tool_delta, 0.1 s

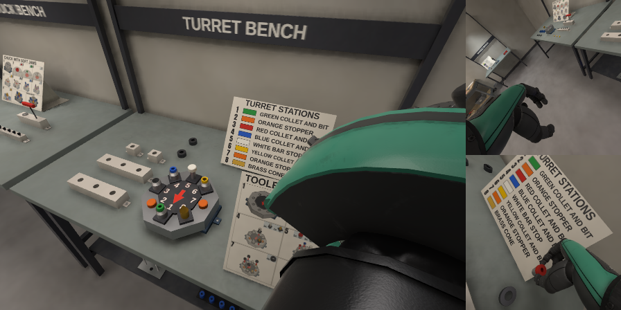R 306 535 625, 2 100 0, -11 0 99, 10, tips 15 28 125, 16 62 125, 7 45 62, -10 43 56, -22 42 51. L -607 231 -119, 0 100 -1, 79 -1 -62, 43, tips 15 -17 125, 24 -76 125, 6 -76 125, -10 -41 66, -22 -39 59. Base. Head -51 38. Camera 679, 0 62 79, 100 0 0

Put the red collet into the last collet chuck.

R528501496500500497490t501513496i502487496m500500500r500500500l501499501 L500500500t500500500m500500500r500500500l501500500 B500500500
